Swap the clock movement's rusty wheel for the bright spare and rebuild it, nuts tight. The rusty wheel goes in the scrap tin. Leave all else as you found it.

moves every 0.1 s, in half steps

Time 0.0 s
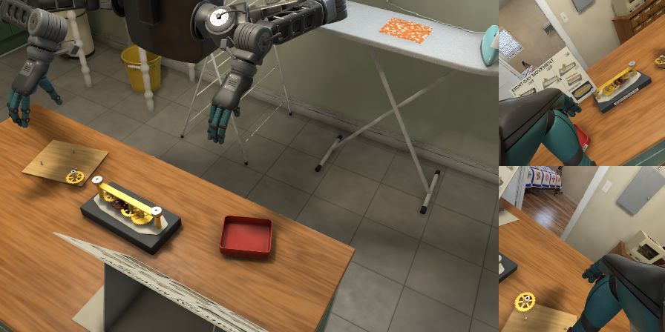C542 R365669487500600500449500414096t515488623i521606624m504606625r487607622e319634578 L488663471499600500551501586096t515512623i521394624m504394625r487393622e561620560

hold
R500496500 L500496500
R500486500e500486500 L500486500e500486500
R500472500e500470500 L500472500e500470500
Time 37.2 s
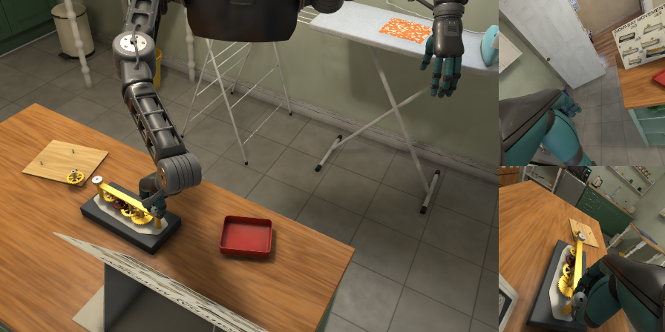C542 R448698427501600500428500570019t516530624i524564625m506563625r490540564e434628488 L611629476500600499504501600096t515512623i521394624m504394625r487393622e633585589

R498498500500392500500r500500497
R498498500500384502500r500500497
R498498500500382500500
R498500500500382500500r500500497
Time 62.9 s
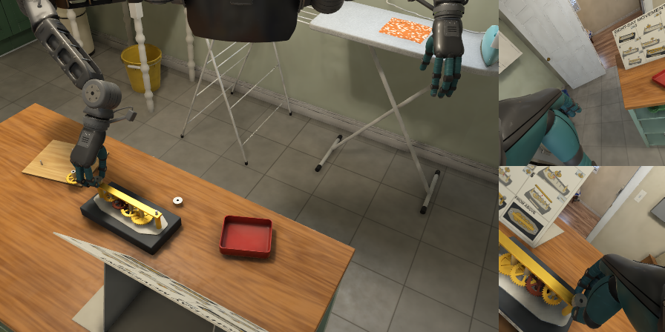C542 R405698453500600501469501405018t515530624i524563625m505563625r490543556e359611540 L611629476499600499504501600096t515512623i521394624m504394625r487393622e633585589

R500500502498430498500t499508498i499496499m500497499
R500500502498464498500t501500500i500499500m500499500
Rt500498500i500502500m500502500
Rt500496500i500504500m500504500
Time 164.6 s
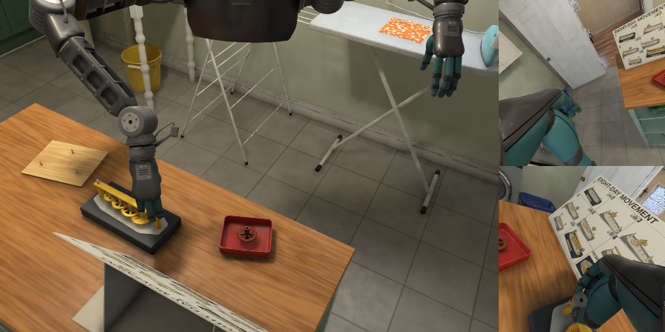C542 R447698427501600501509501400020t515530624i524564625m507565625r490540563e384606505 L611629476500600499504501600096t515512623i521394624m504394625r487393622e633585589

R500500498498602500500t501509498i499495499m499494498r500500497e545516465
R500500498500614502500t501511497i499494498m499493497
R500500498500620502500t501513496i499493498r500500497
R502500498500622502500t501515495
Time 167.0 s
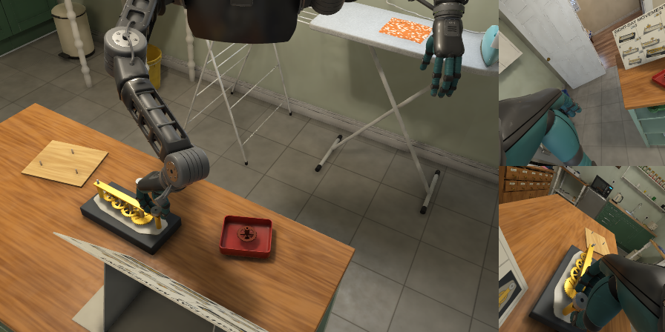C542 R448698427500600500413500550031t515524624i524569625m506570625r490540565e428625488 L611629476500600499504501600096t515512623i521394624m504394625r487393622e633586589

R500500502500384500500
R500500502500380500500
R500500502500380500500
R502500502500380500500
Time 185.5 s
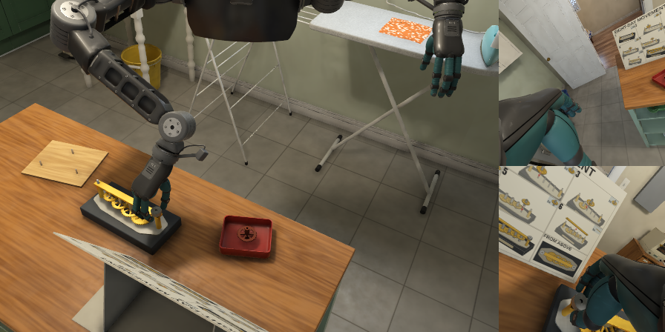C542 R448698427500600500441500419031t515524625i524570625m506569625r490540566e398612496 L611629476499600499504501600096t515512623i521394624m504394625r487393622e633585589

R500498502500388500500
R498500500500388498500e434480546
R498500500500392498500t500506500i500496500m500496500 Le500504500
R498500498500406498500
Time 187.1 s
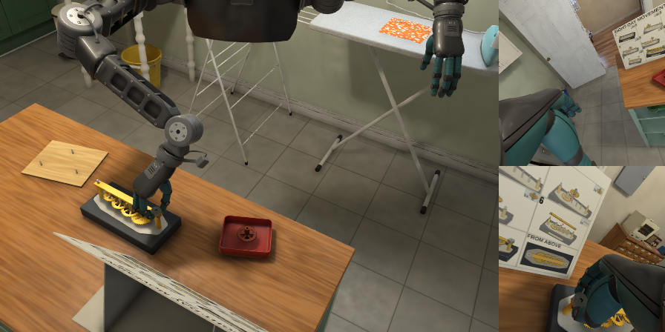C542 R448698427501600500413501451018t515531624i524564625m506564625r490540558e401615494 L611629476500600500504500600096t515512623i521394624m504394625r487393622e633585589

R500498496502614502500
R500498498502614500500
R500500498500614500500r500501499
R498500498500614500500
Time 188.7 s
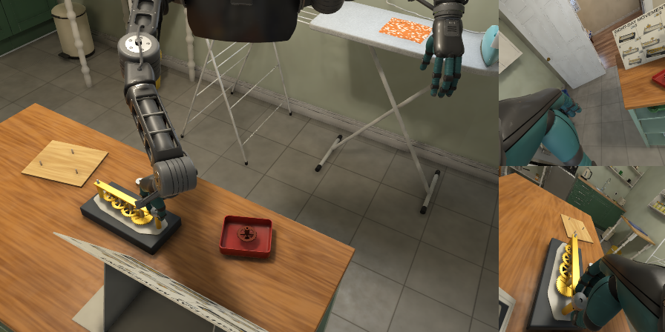C542 R448698427500600500442500582030t515525624i524569625m506570625r490540563e436628488 L611629476500600499504501600096t515512623i521394624m504394625r487393622e633585589

R500498500500448500500i500501500r500500504
R498498500500416500500
R498500500500392500500
R500502500500380500500
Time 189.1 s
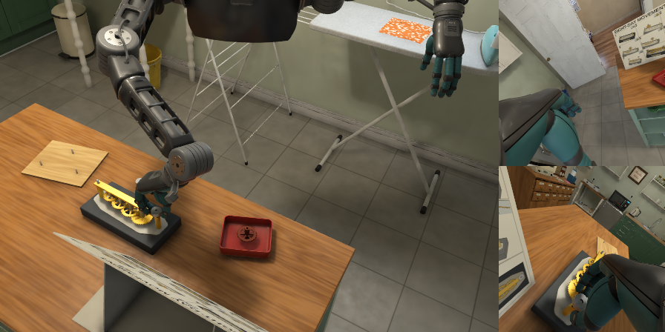C542 R448698427500600500405500531031t515525624i524570625m506570625r490540565e424624488 L611629476500600499504501600096t515512623i521394624m504394625r487393622e633585589

R502500502500378500500
R502500502500378500500
R500500502500376500500
R500500502500376498500
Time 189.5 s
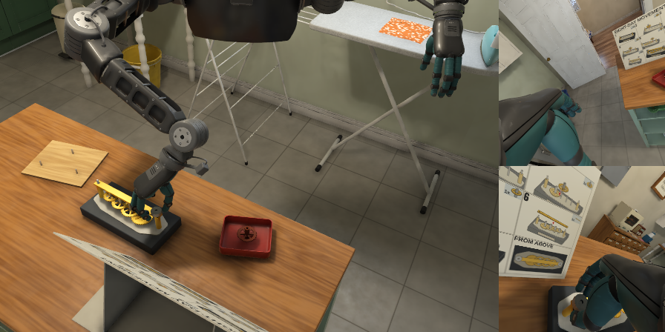C542 R448698427500600500416500446031t515524624i524570625m506570625r490540566e406616492 L611629476499600499504501600096t515512623i521394624m504394625r487393622e633585589

R500498502500376498500
R500498502500378498500
R500500502500378498500m500499500
R498500500500388498500t500504500i500496500m500495500e438478547
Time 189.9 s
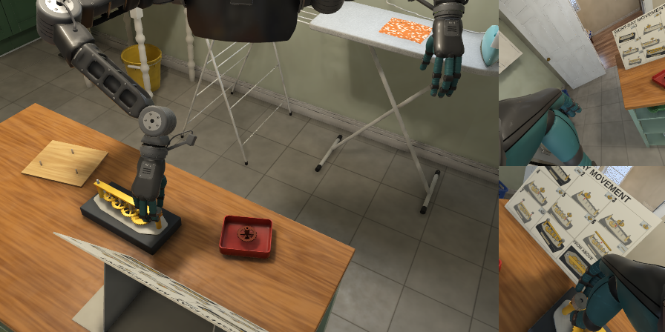C542 R448698427500600501487501401030t515525624i524570625m506569625r490540566e388611502 L611629476499600499504501600096t515512623i521394624m504394625r487393622e633585589

R496498498498404498500
R498496496498434498500i500496500m500495500
R498498498500466498500t500503500i499496500m500496500
R500500498500506498500t500503500i499495500
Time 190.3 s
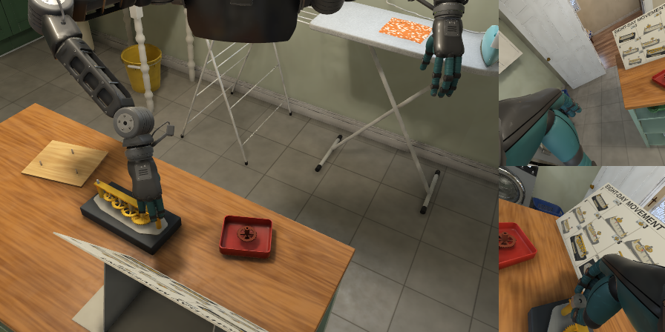C542 R447697427500600501527501404021t515528624i524565625m506564626r490540566e382607506 L611629476500600499504501600096t515512623i521394624m504394625r487393622e633585589

R500502500500542498500t500499500i500499500m500499500
R502502500500572500500t500506498i500498499m500497498
R502502500500594500500t501512496i499495498m500494497r500500497e543516465
R502500498500606500500t502518494i498492497m500491496
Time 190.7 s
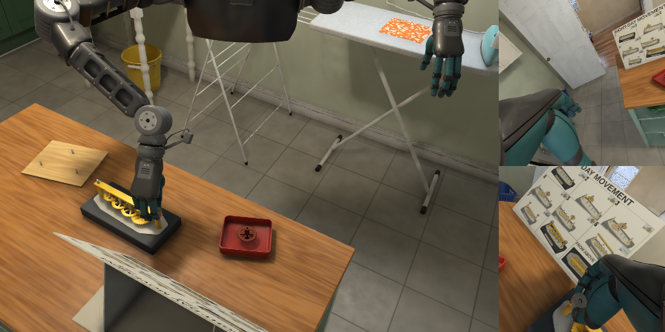C542 R447698427501600501474501404019t514530623i524564625m506563625r490540564e386610503 L611629476500600499504501600096t515512623i521394624m504394625r487393622e633585589

R502500498500610500500t503516496r500500497
R502500498500610502500i499492498r500500497
R502500498502608502500t503516495m499492497
R502500498502608502500i499493498r500500497
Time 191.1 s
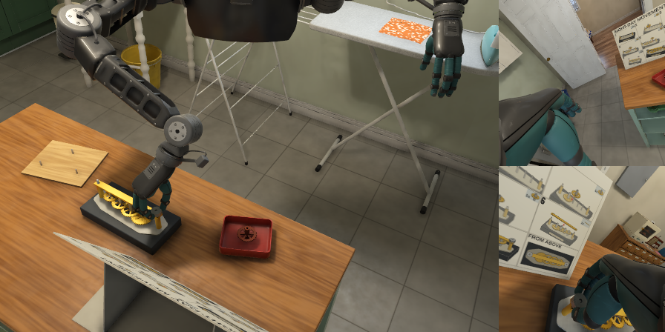C542 R447698427501600500414501449018t515530624i524563625m506563625r490540560e401615494 L611629476500600500504500600096t515512623i521394624m504394625r487393622e633585589

R502500498500610500500
R502500498500610500500t503517495r500501497
R500500496502610500500
R500500496502608500500
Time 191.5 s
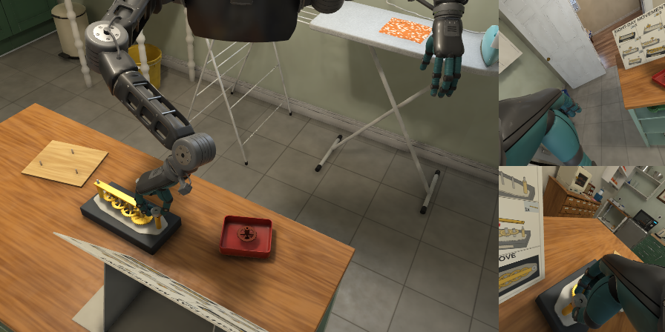C542 R448698427501600500403501524018t514530624i524563625m506563625r490541557e417622489 L611629476500600500504500600096t515512623i521394624m504394625r487393622e633585589

R500500498500608500500r499501499
R500498498500600500500
R500500498500586500500t505515495r500501499
R500500498500558500500t503507498i499497499m500496498
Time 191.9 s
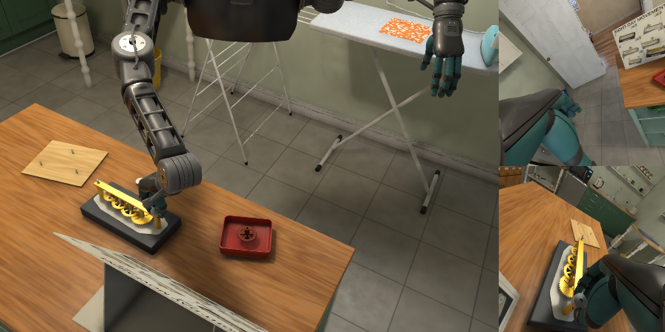C542 R448698427500600500438500578018t512531623i524563625m506563625r490542556e433628488 L611629476500600499504501600096t515512623i521394624m504394625r487393622e633585589

R500500500500528500500t502499500i499500500m500501500r501499501
R500500500t502497500i500502500m500502500r500499501
R502500500500502500500t501496500i500505500m500504500
hold
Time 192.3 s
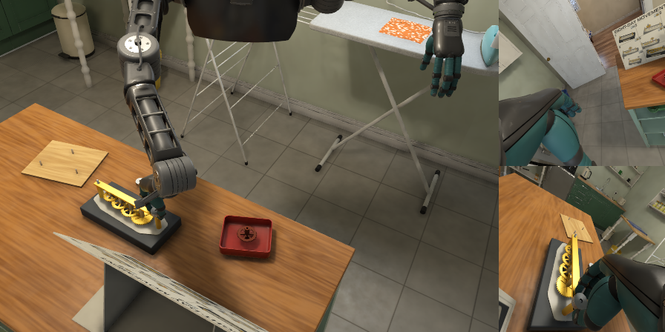C542 R448698427500600500443500582026t513527623i524567625m506567625r490542557e436628488 L611629476500600499504501600096t515512623i521394624m504394625r487393622e633585589

Rt500497500i500502500m500503500r500500501
Rt501498500i500501500m500502500r500499505
R500500500500480500500t502498501r500499505
R500500500500450500500i500501500r500499506
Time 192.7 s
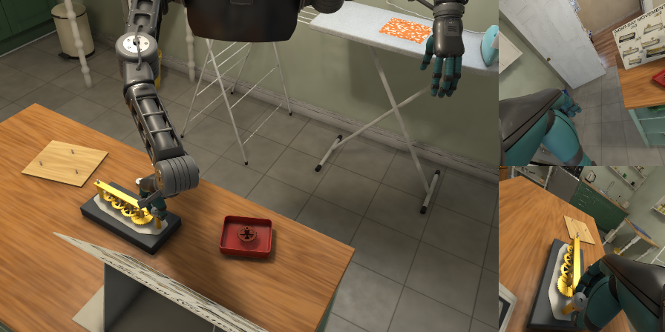C542 R448698427500600500436500577030t514524624i524569625m506569625r490541562e435628488 L611629476500600499504501600096t515512623i521394624m504394625r487393622e633585589

R498500500500418500500r500500504
R498498500500396500500t501501500m500499500r500500504
R500500502500394500500t500505500i500497500m500496500r500500502
R502500502500408500500t500505500
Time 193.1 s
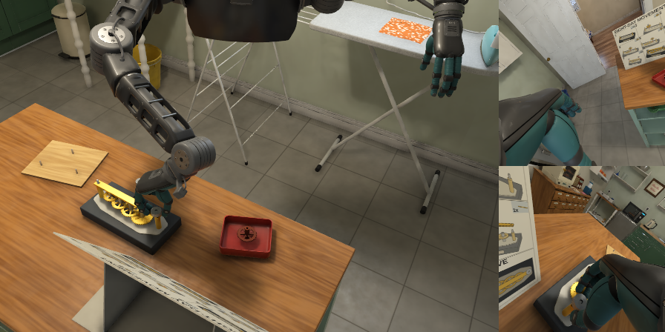C542 R447698427500600500402500518026t515526624i524568625m506567625r490540566e420623489 L611629476499600499504501600096t515512623i521394624m504394625r487393622e633585589

R502500502500436500500t500504500i500497500m500495500
R502500500500468500500t500504500i500497500m500496500
R500500498500508500500t500499500i500497500
R500500498500548500500t500499500i500497501m501500500
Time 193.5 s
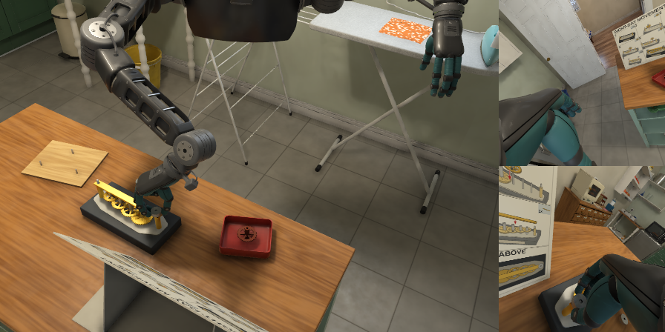C542 R447698427500600500400500504022t515527625i524564625m506564625r490540566e415621490 L611629476500600499504501600096t515512623i521394624m504394625r487393622e633585589

R500500498500584500500t501507499i500499500m500497499
R502500498500608500500t502517495i499496498m500493497r500500497
R502502500500610498500t502524492i498492496m499488495
R500500502500596500500t503522492i498491497m499487494r500500497
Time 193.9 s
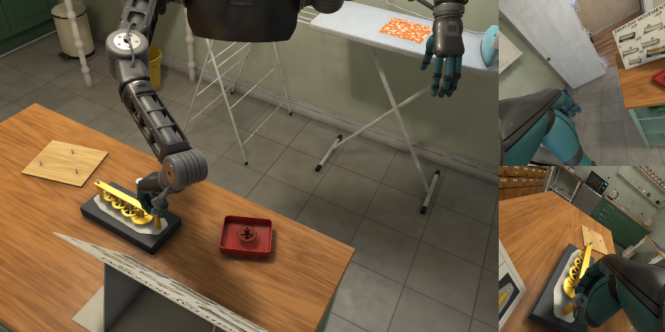C542 R448698426501600500428500569018t512532624i524563624m506565626r490540563e430627488 L611629476500600499504501600096t515512623i521394624m504394625r487393622e633585589

R500500502502564500500t505521493m499486494r500500497
R502500502502530500500t507521493r500500497
Rr500500497
Rt508522492r500501497
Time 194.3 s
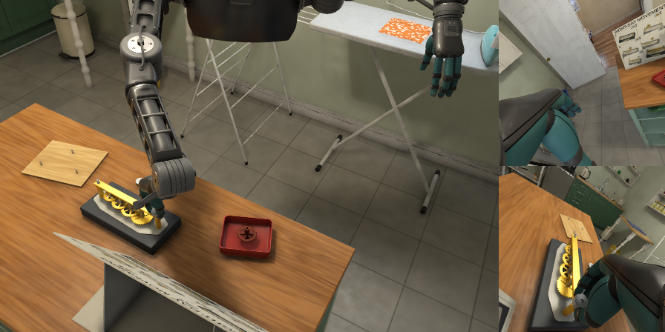C542 R447698427500600501444500583017t511531624i524562624m506564625r490540560e438628488 L611629476500600499504501600096t515512623i521394624m504394625r487393622e633585589

Rt508521493m500487495
Rt504510497i499496499m500494498r500500499
Rt500499500i500501500m499500500r500499502
Rt500498500i500502500m499502500
Rt500496500i500504500m500504500
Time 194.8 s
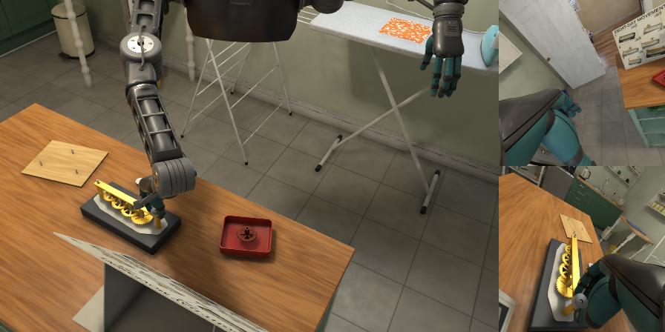C542 R448698427500600501444499583021t511529624i524564625m505566626r490540560e438628488 L611629476500600499504501600096t515512623i521394624m504394625r487393622e633585589

Rt501493500i500506500m501506500r500500502
Rt503494500i500507500m501504500r500500504
Ri500504501r500500504
Ri500501501r500500503
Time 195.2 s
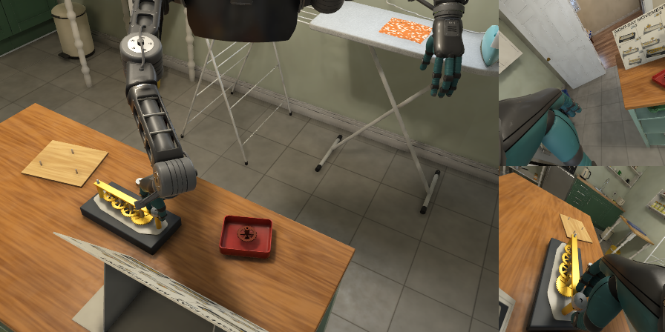C542 R448698427500600501444499583034t513523624i524572625m506571626r490540564e438628488 L611629476500600499504501600096t515512623i521394624m504394625r487393622e633585589

Rt501500501r500500502
Rt501500501i500499500
Rr500500501
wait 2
R500492500500484500500
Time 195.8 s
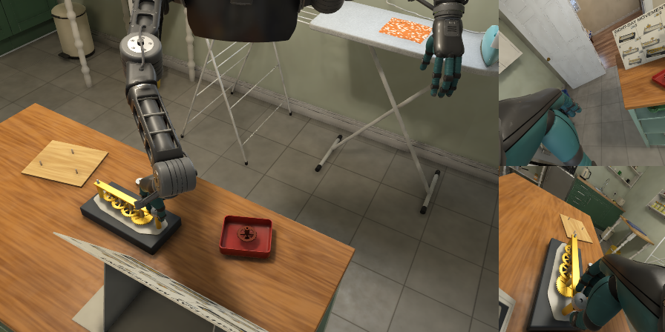C542 R448698427500600501443499582033t514523625i524571626m506571626r490540566e438628488 L611629476500600499504501600096t515512623i521394624m504394625r487393622e633585589

R500482500500458500500
R495474505498438500500
R492474517498430500500e409454501
R484480534500430500500t501499500i500501500m500502500e407436507
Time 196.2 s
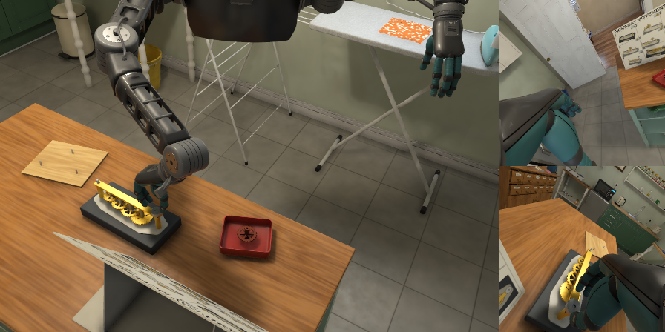C542 R447693429500600499413500550034t515523625i524571626m506571626r490540566e424623488 L611629476499600499504501600096t515512623i521394624m504394625r487393622e633585589

R473490555502436500500e408424515
R467498573502442500500m500501500 Le500500500
R462502584502438500500i500501500
R458504594502432500500e391462551
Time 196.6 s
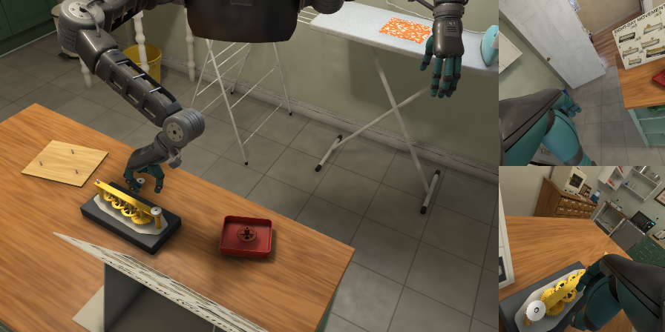C542 R439692444500600500400500507036t515522625i524572626m506572626r490540566e403611493 L611629476499600499504501600096t515512623i521394624m504394625r487393622e633585589

R454498599502426498500
R451500605502422500500e388478577
R453510605502424500500
R460528596500432500500
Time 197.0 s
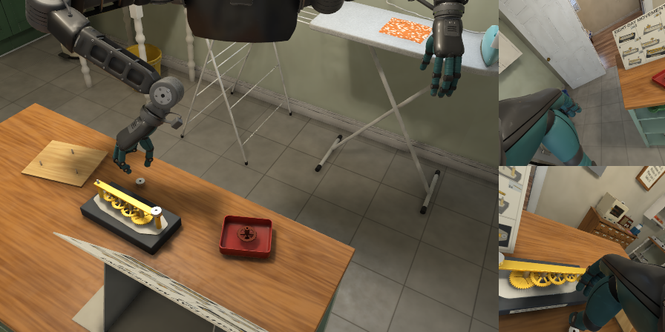C542 R429693465500600500411500455036t515522625i524572626m506572626r490540566e381605508 L611629476499600499504501600096t515512623i521394624m504394625r487393622e633585589

R471546575500446498500
R480562550502464498500e460536546
R489564527502480500500e479550526 Le500500500
R495556511500492500500e495548509
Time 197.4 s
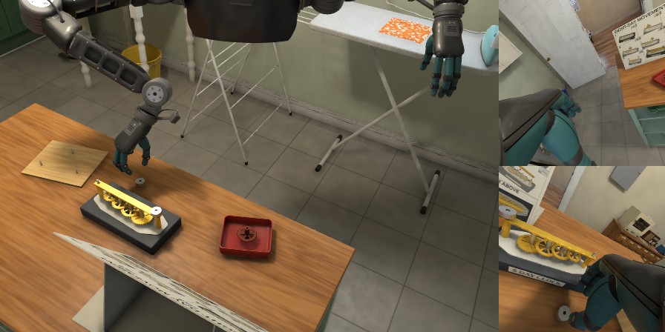C542 R426705474500600501424500435036t515522625i524572626m506572626r490540566e371612518 L611629476500600499504501600096t515512623i521394624m504394625r487393622e633585589

R500536502
R500518500
R500504498
R498500500500500500500
hold
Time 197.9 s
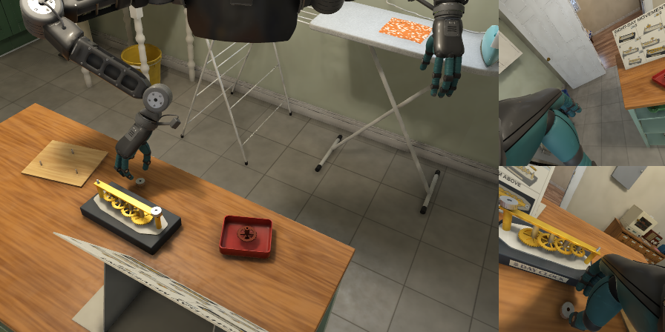C542 R425709474500600500424500435036t515522625i524572626m506572626r490540566e371615518 L611629476500600499504501600096t515512623i521394624m504394625r487393622e633585589

R502508500t500502500i500498500m500498500
R504522500
R506534501
R504540500
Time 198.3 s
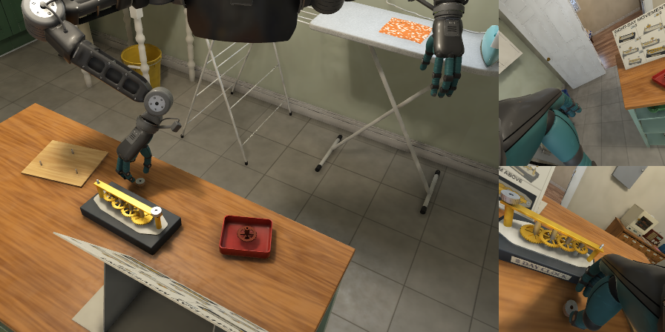C542 R426713474500600500424500435032t515523625i524571626m506571625r490540566e373617517 L611629476500600499504501600096t515512623i521394624m504394625r487393622e633585589

R502536500
R500530500
R500520500
hold
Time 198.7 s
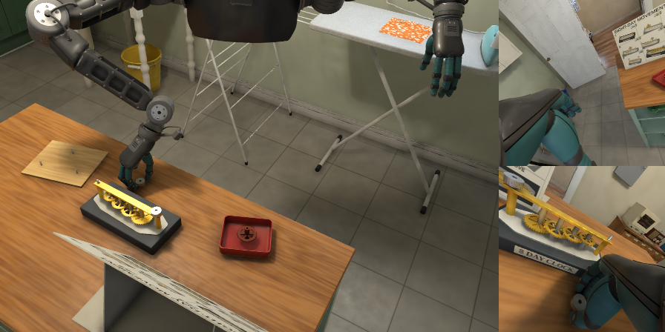C542 R426719474500600501424500435032t516524625i524570626m506570625r490540566e374620515 L611629476500600499504501600096t515512623i521394624m504394625r487393622e633585589

R500502500
hold
Rt499506500i500494500m500495500
hold
Rt500506500i500494500m500494500
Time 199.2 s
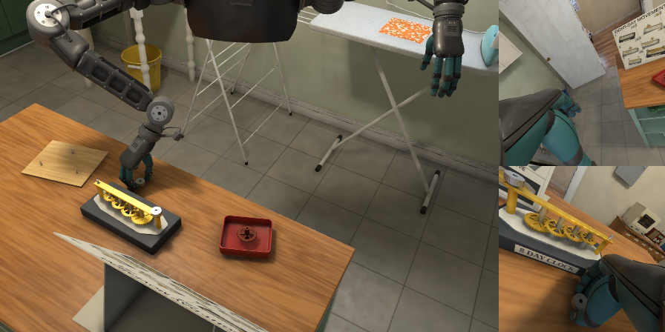C542 R426719474500600500424500435024t515528625i524566626m506567626r490540566e375620515 L611629476500600499504501600096t515512623i521394624m504394625r487393622e633585589

Rt500502499i500498499m500499499
Rt501508497i499496498m500496498r500500499
Rt501515495i499493498m500494497r500500497
Rt502519494i499491498m500492497
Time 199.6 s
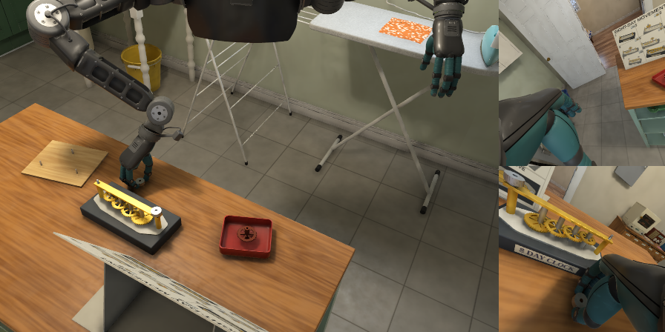C542 R426719474500600500424500435020t515530624i524564625m506565625r490540565e375620515 L611629476500600499504501600096t515512623i521394624m504394625r487393622e633585589

Rt502517495r500500497
R500492500i498491497m499491497r500500497
R500482500
R500470500r500500497
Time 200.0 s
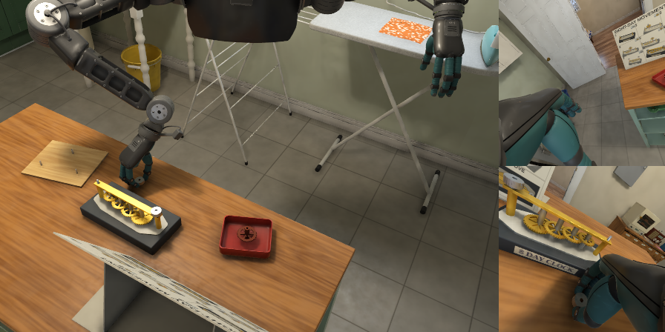C542 R426718474500600500424500435018t514531624i524564625m506564625r490540561e374619515 L611629476500600499504501600096t515512623i521394624m504394625r487393622e633585589

R500462500m500492497
R500462500r500501497
R500468500
R500480500
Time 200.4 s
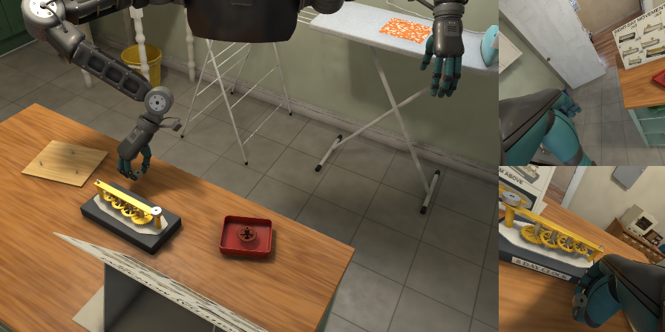C542 R426710474500600500424500435018t514531624i524564625m506564625r490541558e372616518 L611629476500600499504501600096t515512623i521394624m504394625r487393622e633585589

R500490500r500501499
hold
hold
Rr500501499
R500492500
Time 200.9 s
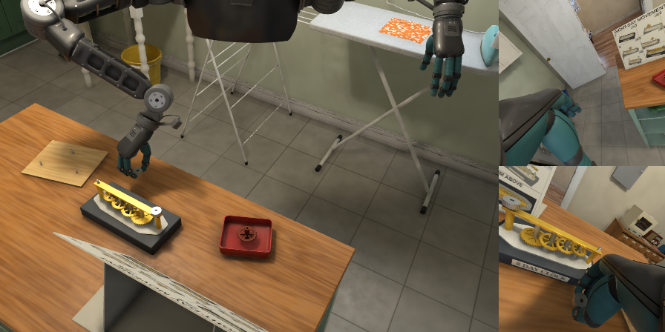C542 R426709474500600500424500435018t514531624i524564625m506564625r490542556e372616518 L611629476500600499504501600096t515512623i521394624m504394625r487393622e633585589

R500474500
R498456498500496500500
R493442493500492500500e481470522
R482436482500480500500e473462541
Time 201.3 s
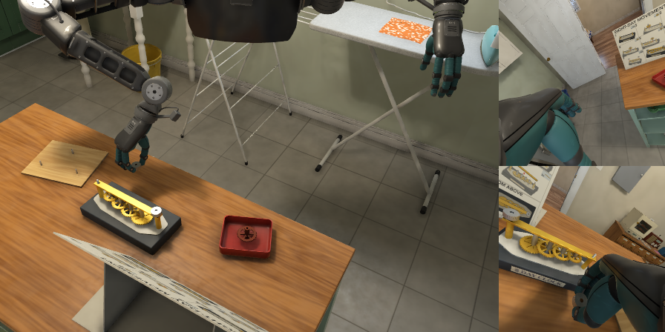C542 R426701474500600500426500433018t514531624i524564625m506564625r490543556e369612521 L611629476500600499504501600096t515512623i521394624m504394625r487393622e633585589

R469436470500466500500e460470566
R455450456500448500500e451498593
R442466445498434500500
R435480438498426500500
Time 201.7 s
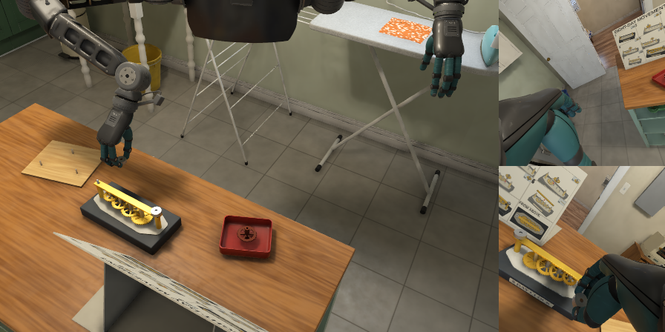C542 R417691465500600501452501412018t514531624i524564625m506564625r490543556e360610538 L611629476500600499504501600096t515512623i521394624m504394625r487393622e633585589

R437488438498426500500
R446492447498438500500
R460496463498454500500
R477496477498472500500
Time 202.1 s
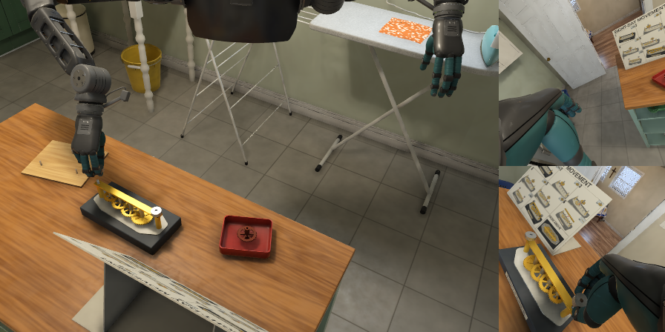C542 R406689455500600500494500400018t514531624i524564625m506564625r490543556e357610549 L611629476500600499504501600096t515512623i521394624m504394625r487393622e633585589

R489498489
R496500498498498500500
hold
hold
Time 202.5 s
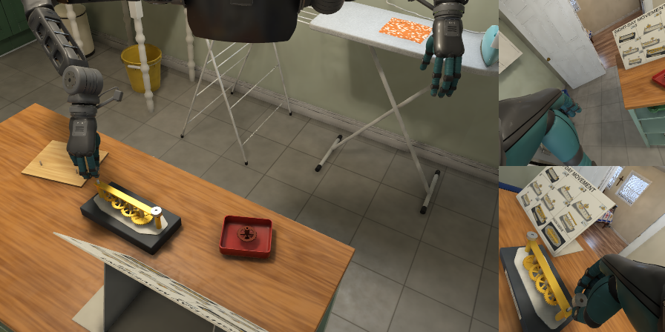C542 R405689454500600499499499400018t514531624i524564625m506564625r490543556e357610550 L611629476500600499504501600096t515512623i521394624m504394625r487393622e633585589

hold
hold
hold
R502500500
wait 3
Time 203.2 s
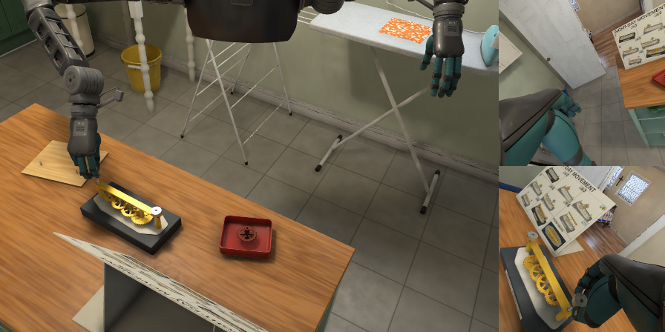C542 R405689454500600499499499400018t514531624i524564625m506564625r490543556e357610550 L611629476500600499504501600096t515512623i521394624m504394625r487393622e633585589

R500516500
R498530500
R500534500
R500526500
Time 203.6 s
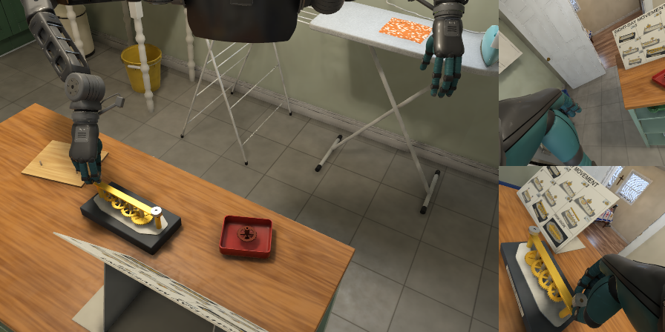C542 R405694454500600499499499400018t514531624i524564625m506564625r490543556e357611548 L611629476500600499504501600096t515512623i521394624m504394625r487393622e633585589

R500520498
R500518500
R500510500
hold
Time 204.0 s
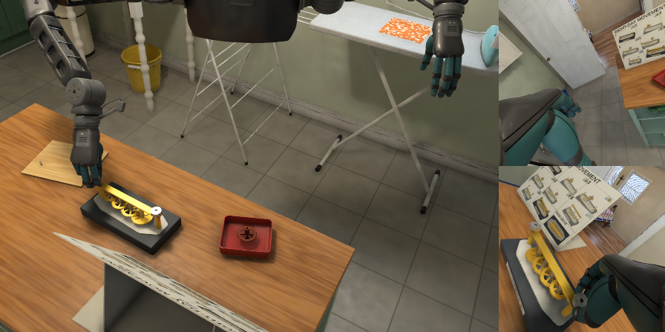C542 R405697454500600499499499400018t514531624i524563625m506564625r490543556e357612547 L611629476500600499504501600096t515512623i521394624m504394625r487393622e633585589

hold
R500502500502532500500
R500502500504566498500
R502502498502596498500
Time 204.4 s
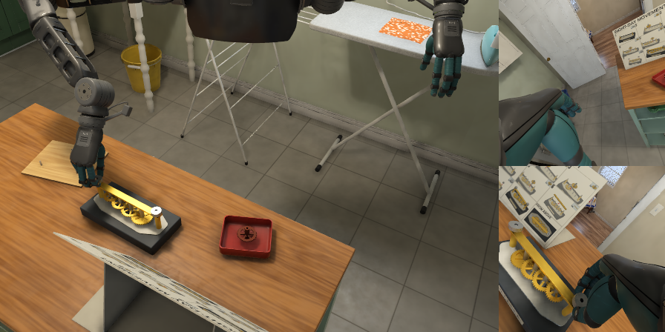C542 R405697453501600501470501405018t514531624i524563625m506564625r490543556e358612543 L611629476500600499504501600096t515512623i521394624m504394625r487393622e633585589

R500502498502614500500
R500502498502622502500
R500502498502624502500
R500502498500626502500e560512406
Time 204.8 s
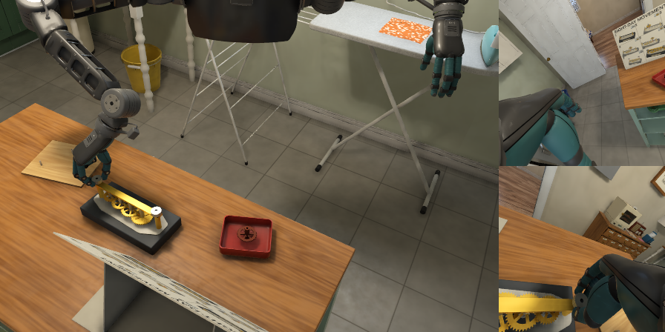C542 R405697453501600500408501461018t514531624i524563625m506564625r490543556e367614525 L611629476500600500504500600096t515512623i521394624m504394625r487393622e633585589

R500502500502626502500
R500502500502624500500
R500502500502624500500
R500502500502624500500e548514453
